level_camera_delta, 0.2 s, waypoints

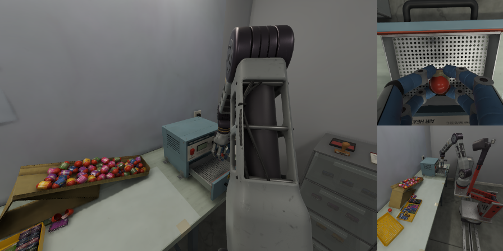R 178 443 622, 0 100 -1, -79 0 -62, 10, tips 19 -13 145, 18 13 145, -18 12 145, -18 -13 145. Base. Camera 591, 0 38 92, 100 0 0

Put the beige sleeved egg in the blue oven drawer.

R494534505500500500490t500505498i500491497m501491496r501508497 B500500500
